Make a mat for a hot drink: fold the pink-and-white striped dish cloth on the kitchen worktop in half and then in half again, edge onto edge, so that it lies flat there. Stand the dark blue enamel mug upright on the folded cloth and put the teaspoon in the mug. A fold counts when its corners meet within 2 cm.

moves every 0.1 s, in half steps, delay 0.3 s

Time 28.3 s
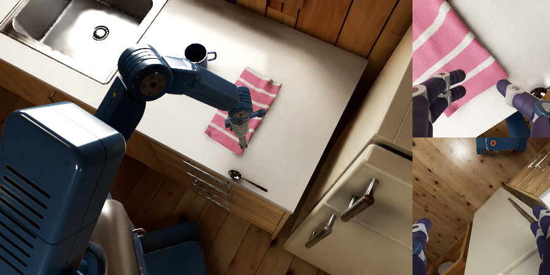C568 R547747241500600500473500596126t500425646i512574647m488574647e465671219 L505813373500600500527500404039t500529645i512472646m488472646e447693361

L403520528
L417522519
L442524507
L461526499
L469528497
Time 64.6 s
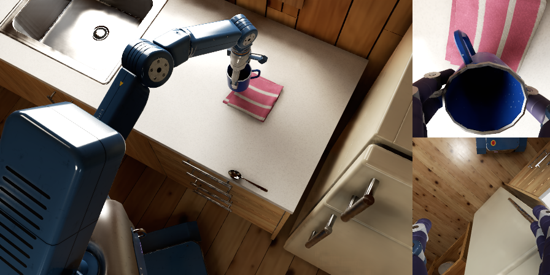C568 R547747241500600500473500596126t500425646i512574647m488574647e465671219 L511806422499600499466499406069t500547645i512460646m488461646e449713377

L499532491
L490534499
L487520502
L487504499
hold
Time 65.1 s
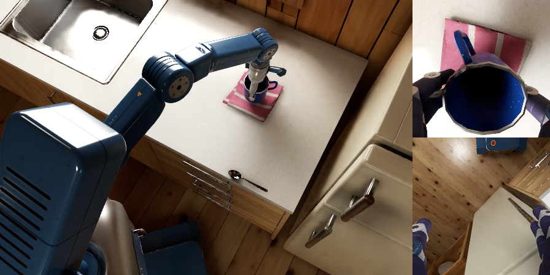C568 R547747241500600500473500596126t500425646i512574647m488574647e465671219 L521812416499600500467499406069t500547645i512460646m488461646e456718372

L487494499
hold
L488500501
L489506498
L488510496
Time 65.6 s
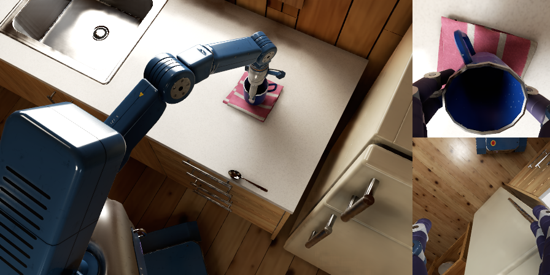C568 R547747241500600500473500596126t500425646i512574647m488574647e465671219 L521813416500600500467500406069t500547645i512460646m488461646e456719373

L488508496
L486508497
L487508499
R494500499 L487494499
hold
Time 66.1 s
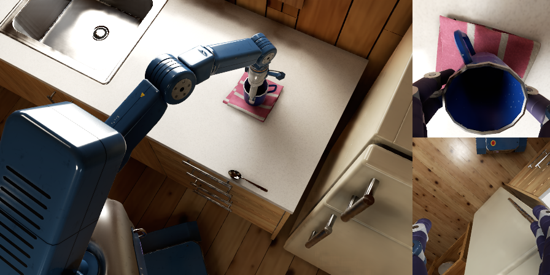C568 R547747241500600500473500596126t500425646i512574647m488574647e465671219 L521816416500600500467500406069t500547645i512460646m488461646e457720373

hold
hold
L486496497
hold
L486498497t500486500i500513499m500512499
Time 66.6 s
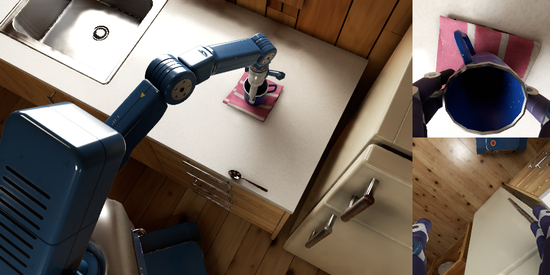C568 R547747241499600500473500596126t500425646i512574647m488574647e465671219 L521815416500600500467500406069t500547645i512460646m488461646e457720373

Lt500495500i500505500m500505500
Lt500501500i500499500m500499500
Lt500503500i500497500m500497500
Lt500504500i500495500m500495500
Lt500515500i500482500m500481500
Lt500513500i500481500m500480500
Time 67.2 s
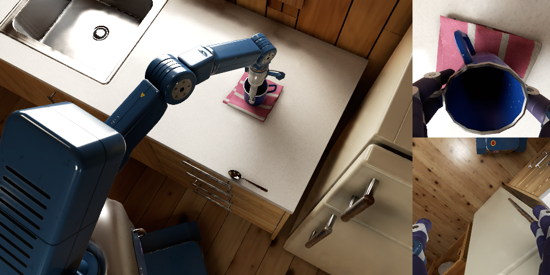C568 R547747241500600500473500596126t500425646i512574647m488574647e465671219 L521815416500600500467500406072t500549645i512459647m488460647e457720373

Lt500508500
Lm500494499
hold
Lt500499500
hold
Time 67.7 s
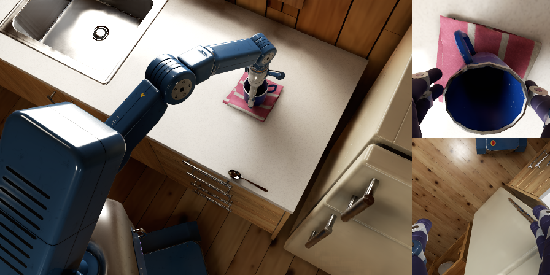C568 R547747241500600500473500596126t500425646i512574647m488574647e465671219 L521815416500600500467500406106t500563645i512440647m488440647e457720373

L486496497
L488474496
L489446498
L489430498
L486430497
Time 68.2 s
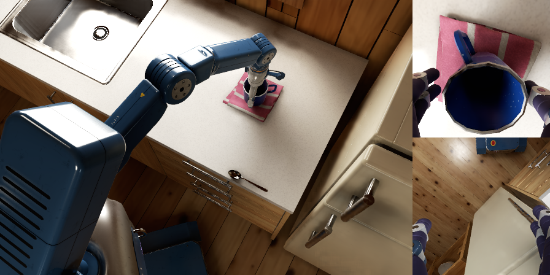C568 R547747241500600500473500596126t500425646i512574647m488574647e465671219 L521814416500600500467500406106t500562645i512439647m488439646e456719373

L486430497
L485436496
L485460496
hold
L488498496
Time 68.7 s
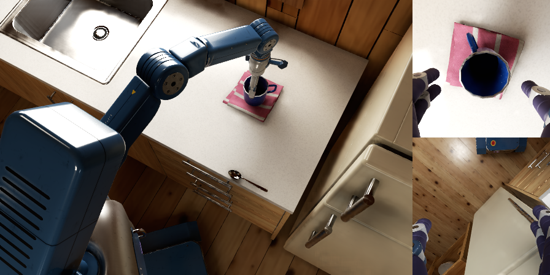C568 R547747241500600500473500596126t500425646i512574647m488574647e465671219 L521796416500600500467500406106t500562645i512439647m488439646e452710372

hold
hold
hold
hold
L487498499
L487500499
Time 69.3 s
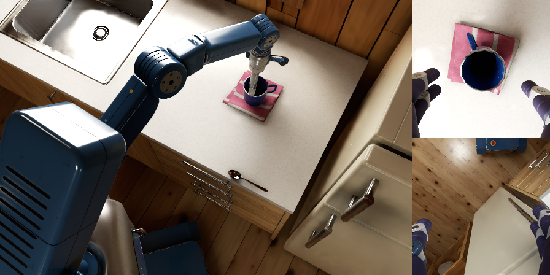C568 R547747241500600500473500596126t500425646i512574647m488574647e465671219 L521794416500600500467500406106t500562645i512439647m488439646e452710371

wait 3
Lt500501500
Lt500504501i500497500m500497501
Lt500508501i500492500m500492501
Lt500508501i500490500m500490500
Lt500508500i500491500m500491500
Lt500506499
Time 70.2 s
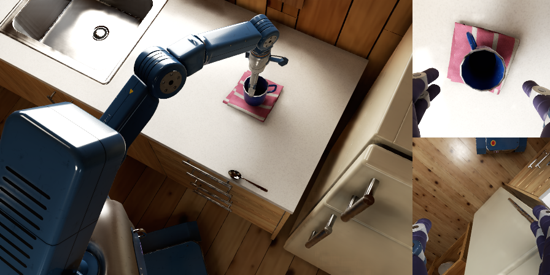C568 R547747241500600500473500596126t500425646i512574647m488574647e465671219 L521795416500600500467500406114t500566646i512435647m488435647e452710371

Lm500498500
hold
hold
L489496469500502500500t500490500i500511500m500511500
L490496437500504500500t500487500i500512500m500512500
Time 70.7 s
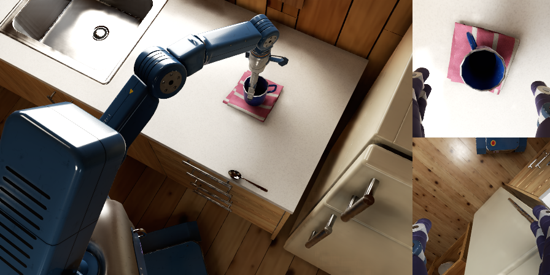C568 R547747241500600500473500596126t500425646i512574647m488574647e465671219 L521795416500600500467500406126t500575645i512426647m488426647e452710371

L492496419500504500500t500489499i500510499m500510499
L491496417500504500500t500492499i500510499m500510499
L491496422500504500500t500494500i500511500m500511500
L494500422500504500500t500494500i500512500m500511500
L494508422500504500500t500494501i500512500m500512500
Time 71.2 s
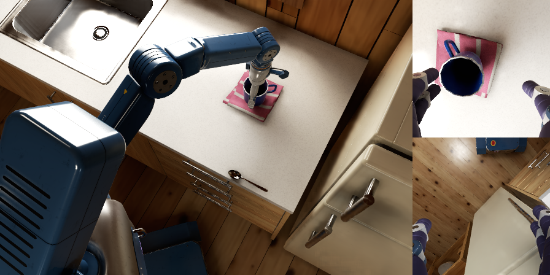C568 R547747241500600500473500596126t500425646i512574647m488574647e465671219 L521794399500600500463500407100t500560645i512443647m488442647e450701367

L494514422500506500500t500493500i500512495m500511496
L495518424t500492500i500512490m500512491
L497520423500504500500t500492500i500513485m500513485
L495522424498506501500t500491496i500511489m500511488
L494522422497506499500t500491492i500510494m500510493
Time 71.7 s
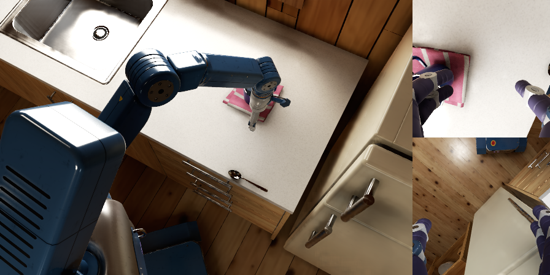C568 R547747241500600500473500596126t500425646i512574647m488574647e465671219 L521797381500600500459500409073t500551646i512461642m488460643e452693357

L495522424499504498500t500491489i500509498m500510498
L497524423499504498500t500488487i500506499m500506499
L497526420500506500500t500490491i500505499m500505499
L497526420500506500500t500492496i500504500m500504500
L496528421497506499500t500494499
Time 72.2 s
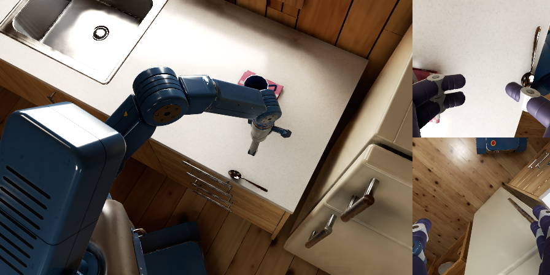C568 R547747241500600500473500596126t500425646i512574647m488574647e465671219 L521804361500600500455500411041t500535634i512476631m488476631e457691343

L495534420497506499500t500495500
L497540420497506499500t500496500
L498544425t500495499i500502499m500502499
L497530449t500499500i500501500m500501500
L497510478497502499500t500497499i500503499m500503499
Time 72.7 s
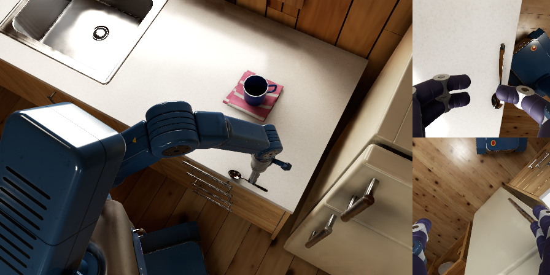C568 R547747241500600500473500596126t500425646i512574647m488574647e465671219 L521813340499600501450500413027t500525630i512480631m488480631e464693324

Lt500499500i500499500m500499500
hold
L494498499499500498500
hold
L497506495
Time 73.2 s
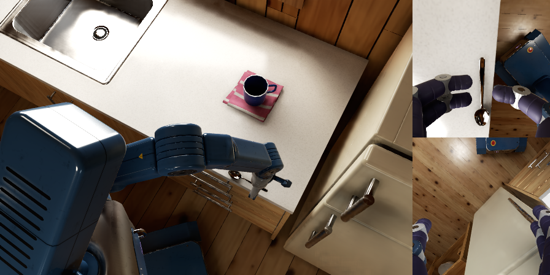C568 R547747241500600500473500596126t500425646i512574647m488574647e465671219 L521817335500600500449500414024t500521629i512481630m488481630e466695318

L498524494500496500500
L497536495
L497540495500496500500
L498532494499496498500
L496524493
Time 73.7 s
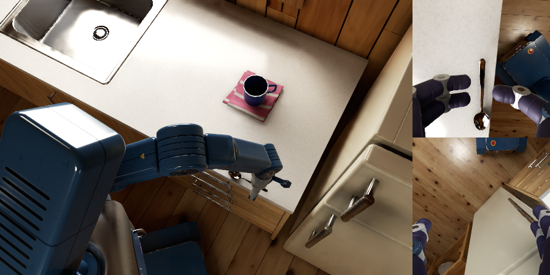C568 R547747241500600500473500596126t500425646i512574647m488574647e465671219 L521822334500600500451500413024t500521629i512480630m488480630e468698319

L495518496
L495518496
L495514496
hold
hold
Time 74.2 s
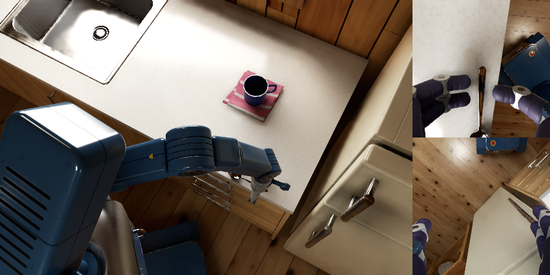C568 R547747241500600500473500596126t500425646i512574647m488574647e465671219 L521829334500600500453500412024t500521629i512480630m488480630e471703320

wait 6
L497498495
Lt500495500i500505500m500505500
hold
hold
Lt500497500i500505500m500505500
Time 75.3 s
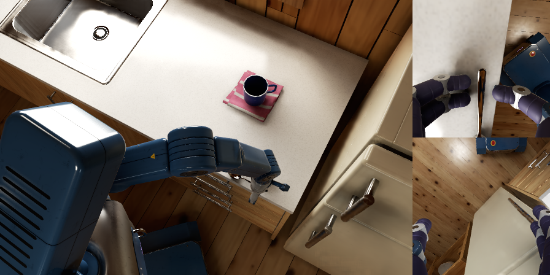C568 R547747241500600500473500596126t500425646i512574647m488574647e465671219 L521830334500600500453500412022t500520629i512481630m488481630e472703320

Lt500497500
Lt500497500i500505500m500505500
Lt500497500i500505500m500505500
L498500497t500496500i500505500m500505500
Lt500496500i500505500m500505500
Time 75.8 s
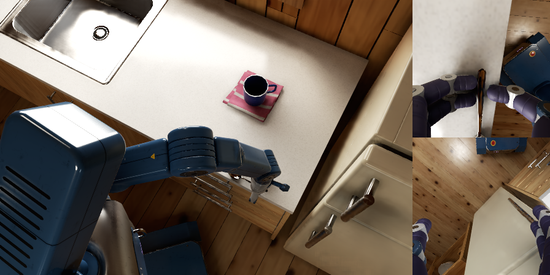C568 R547747241500600500473500596126t500425646i512574647m488574647e465671219 L521830334500600500453500412009t500515629i512488630m488488630e472703320

L495502496t500501500i500502500m500500501
L495502496t500499499i500501499m500501499
Lt500498498i500502498m500502498
L495500496i500501499
Lt500497499i500502499
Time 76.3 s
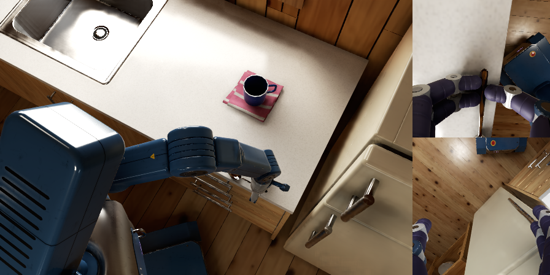C568 R547747241500600500473500596126t500425646i512574647m488574647e465671219 L521830334500600500453500412004t500513629i512492631m488492631e472703320

hold
hold
L495492496
L496486498
L498482497
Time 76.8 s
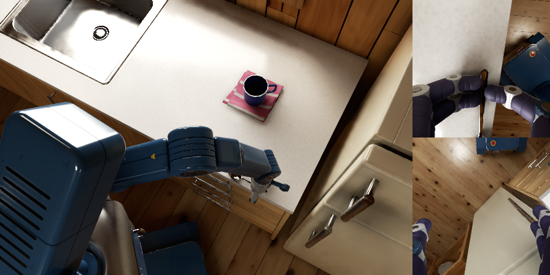C568 R547747241500600500473500596126t500425646i512574647m488574647e465671219 L521830334500600500453500412003t500512629i512492630m488492630e472703320

L497480495
L497474495
L495466496
L496460498
L495462496
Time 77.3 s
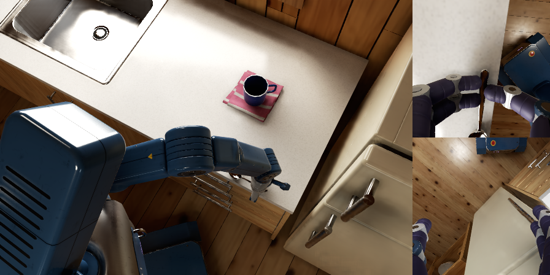C568 R547747241500600500473500596126t500425646i512574647m488574647e465671219 L521826334500600500453500412002t500512629i512493630m488492630e470700319

L497474495
hold
Lt500497498i500502500m500502500
hold
hold
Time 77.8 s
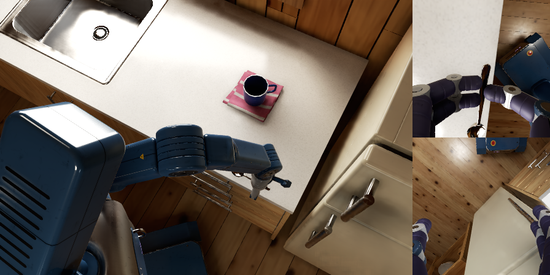C568 R547747241500600500473500596126t500425646i512574647m488574647e465671219 L521818334500600500453500412002t500512629i512493630m488492630e467696318

hold
L495474503496500493500
L496450512490500485500
L501438526487502480500
L504442538487502480500
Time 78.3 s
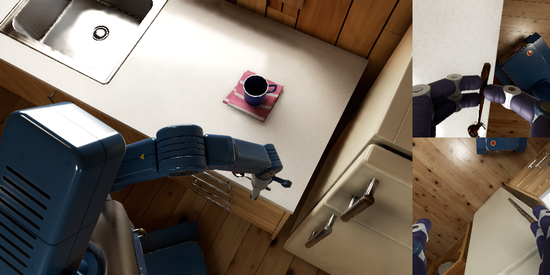C568 R547747241499600500473500596126t500425646i512574647m488574647e465671219 L522816335503600498453500412002t500512629i512493630m488493631e466695318

L507442550487500480500
L509444561488500482500
L512448569488500482500
L513446578489500481500
L513448585489498481500t500496498m500503498
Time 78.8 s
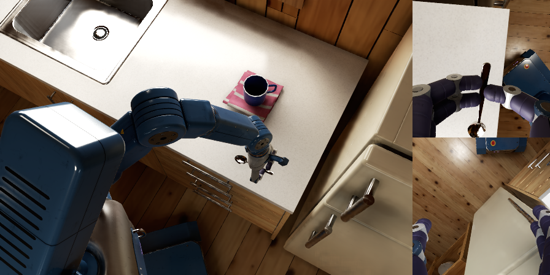C568 R547747241500600500473500596126t500425646i512574647m488574647e465671219 L524802345519597487452498412002t500512629i512493630m488493631e454685337

L513448592489498481500
L513452592488498482500
L514454597488498482500
L512466593491498482500
L510478592491500482500
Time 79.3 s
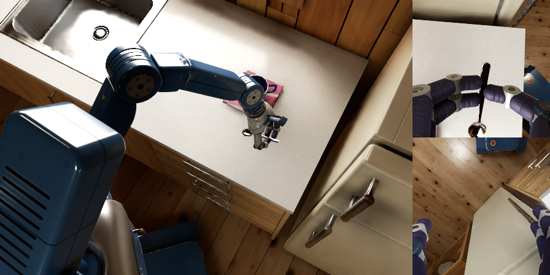C568 R547747241500600500473500596126t500425646i512574647m488574647e465671219 L529789366536590476451496413002t500512629i512493630m488493631e440688362

L507484589489500481500
L503488584488498482500
L502490578488498482500
L499492570489498481500
L497492560489498481500
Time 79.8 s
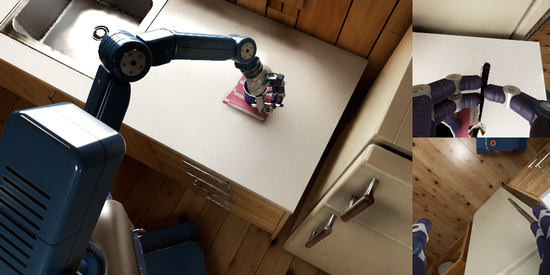C568 R547747241500600500473500596126t500425646i512574647m488574647e465671219 L534784390550580466450495413002t500512629i512493630m488493631e434699377

L491494552489498481500
L486496540488498482500
L483496528489498483500
L486496514494498487500
hold
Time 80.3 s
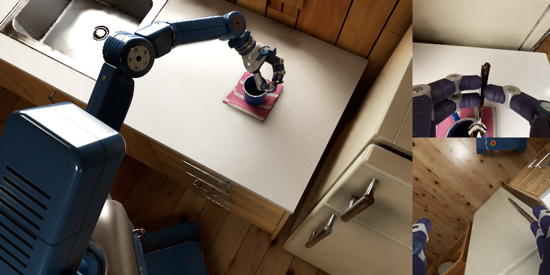C568 R547747241500600500473500596126t500425646i512574647m488574647e465671219 L535782404563566458450494414002t500512629i512493630m488493631e433709384

hold
hold
hold
hold
L489498502
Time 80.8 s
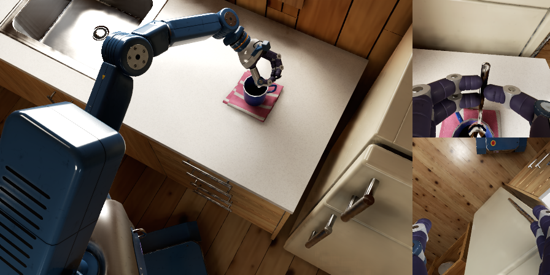C568 R547747241500600500473500596126t500425646i512574647m488574647e465671219 L534782406567561457449494414002t500512629i512493630m488493631e431711386

L491498501
hold
hold
hold
L484518506
L481540511
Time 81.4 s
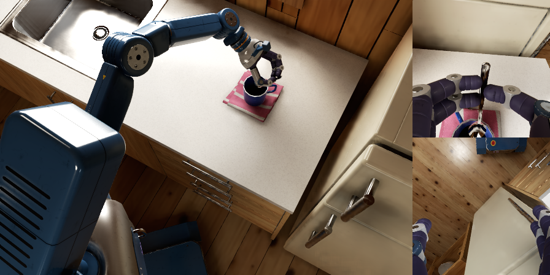C568 R547747241500600500473500596126t500425646i512574647m488574647e465671219 L534782406567561457449494414002t500512629i512493630m488493631e432711386

L478550514
L480548513
L479550512
L481546511
L481534508501498502500
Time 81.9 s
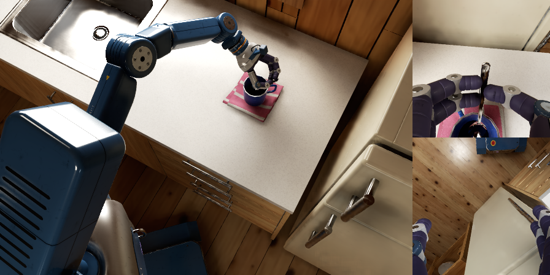C568 R547747241500600500473500596126t500425646i512574647m488574647e465671219 L532792408567561456449494414002t500512629i512493630m488493631e434716387

L483526507
L484518506
L485516503
L487506502
hold
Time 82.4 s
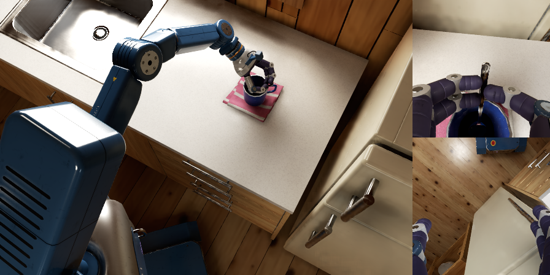C568 R547747241500600500473500596126t500425646i512574647m488574647e465671219 L530802410566561457449494414002t500512629i512493630m488493631e436722388

hold
L491496501
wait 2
Lt500497499
Lt500499500i500501500m500501500
Lt500501500i500499500m500499500
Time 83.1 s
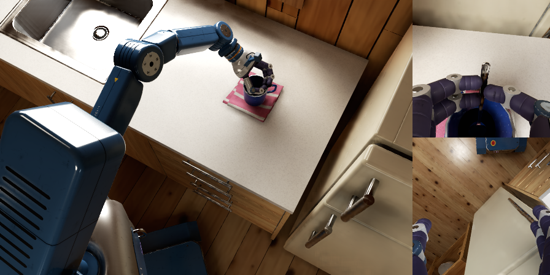C568 R547747241500600500473500596126t500425646i512574647m488574647e465671219 L530803411566561457449494414002t500512629i512493630m488493631e436723388

Lt500504500i500496500m500496500
Lt500506500i500494500m500494500
Lt500509500i500488500m500488500
hold
Lt500504500
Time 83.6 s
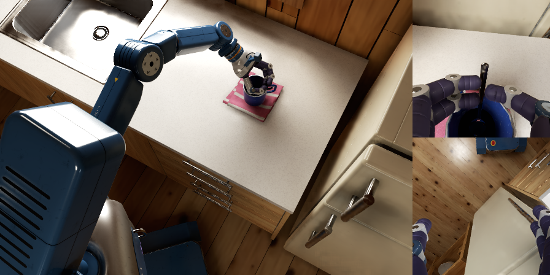C568 R547747241500600500473500596126t500425646i512574647m488574647e465671219 L530803411566561457449494414008t500515630i512490630m488490631e436723388

L490496499
hold
L488494501
L481482508
L473468513t500499500
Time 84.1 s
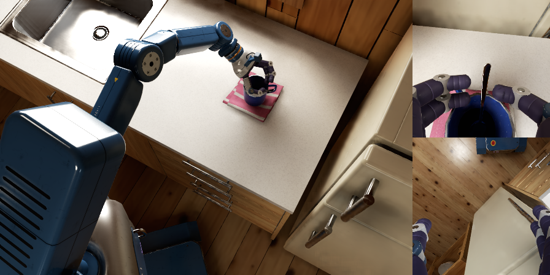C568 R547747241500600500473500596126t500425646i512574647m488574647e465671219 L530803411566561457449494414025t500522630i512480630m488480631e436723388

L467460515
L466456513
L464438507
L465416502
L463404498
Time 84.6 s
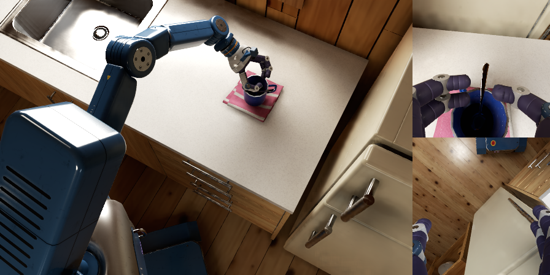C568 R547747241500600500473500596126t500425646i512574647m488574647e465671219 L525797413567561457450494414024t500521630i512480630m488480631e429720390

L462400497498500501500
L461402495
L462410494
L471440496
hold
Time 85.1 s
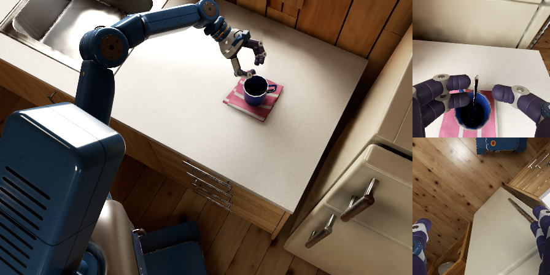C568 R547747241500600500473500596126t500425646i512574647m488574647e465671219 L519774413567561457449494414024t500521630i512480630m488480631e413712391

hold
hold
hold
L486496497
hold
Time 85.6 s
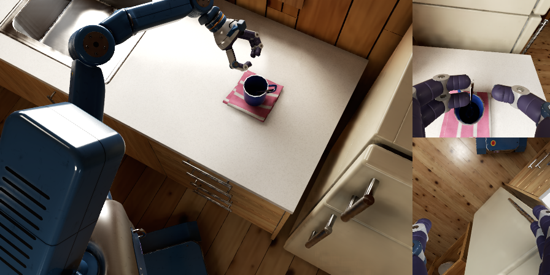C568 R547747241500600500473500596126t500425646i512574647m488574647e465671219 L517767413566561456449494414024t500521630i512480630m488480631e409710391

hold
hold
hold
hold
hold
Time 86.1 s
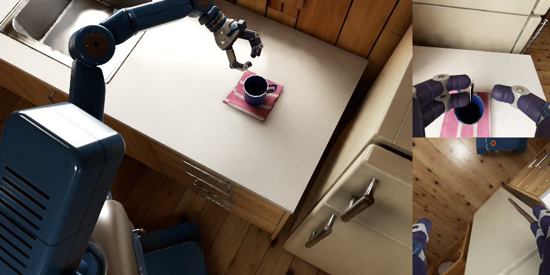C568 R547747241500600500473500596126t500425646i512574647m488574647e465671219 L517767413566561456449494414024t500521630i512480630m488480631e410710391

hold
hold
hold
hold
hold
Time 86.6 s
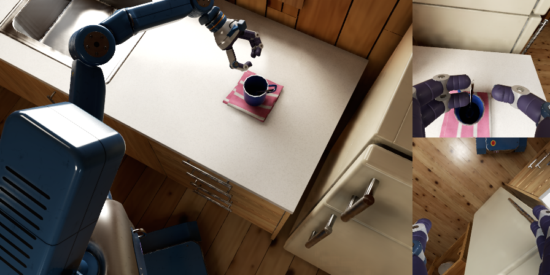C568 R547747241500600500473500596126t500425646i512574647m488574647e465671219 L517767413566561456449494414024t500521630i512480630m488480631e410710391

done
